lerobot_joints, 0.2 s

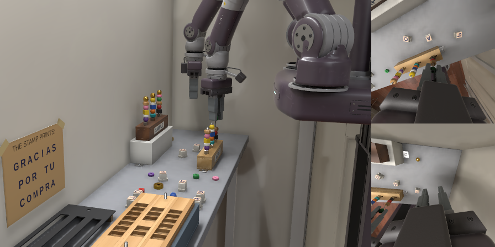R joints 22 26 30 91 0 33 -34, 431 -339 162, 0 0 -100, 21 -98 0, 26. L joints -52 36 28 82 1 34 13, 326 -152 127, -1 0 -100, -62 -79 1, 14. Torso joints 769. Base. Camera 183 1201 424, 17 -96 -23, -98 -18 2
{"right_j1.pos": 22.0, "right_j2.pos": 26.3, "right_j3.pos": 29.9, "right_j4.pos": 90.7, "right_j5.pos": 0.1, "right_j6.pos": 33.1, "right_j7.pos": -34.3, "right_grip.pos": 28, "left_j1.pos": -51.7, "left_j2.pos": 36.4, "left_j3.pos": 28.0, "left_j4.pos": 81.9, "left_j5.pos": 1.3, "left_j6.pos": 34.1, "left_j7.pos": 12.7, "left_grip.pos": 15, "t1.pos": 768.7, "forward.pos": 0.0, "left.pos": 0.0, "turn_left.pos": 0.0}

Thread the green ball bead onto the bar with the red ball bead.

{"right_j1.pos": 22.0, "right_j2.pos": 26.3, "right_j3.pos": 29.9, "right_j4.pos": 90.7, "right_j5.pos": 0.1, "right_j6.pos": 33.1, "right_j7.pos": -34.3, "right_grip.pos": 28, "left_j1.pos": -51.8, "left_j2.pos": 37.9, "left_j3.pos": 28.6, "left_j4.pos": 81.3, "left_j5.pos": 1.0, "left_j6.pos": 32.4, "left_j7.pos": 13.3, "left_grip.pos": 10, "t1.pos": 768.7, "forward.pos": -0.1, "left.pos": 0.0, "turn_left.pos": 0.0}
